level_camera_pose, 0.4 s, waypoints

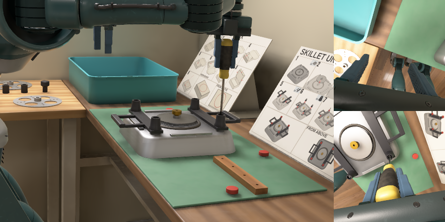R 160 204 1294, 0 100 0, 100 0 8, 29. L -194 230 1637, 2 100 0, 49 -1 -87, 80. Base. Camera 1241, 1 25 97, 100 -6 0
R540551574500600500600500508029 L452558659502600500549499413080 B500500500

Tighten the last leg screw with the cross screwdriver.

R540550573500600500584500554000
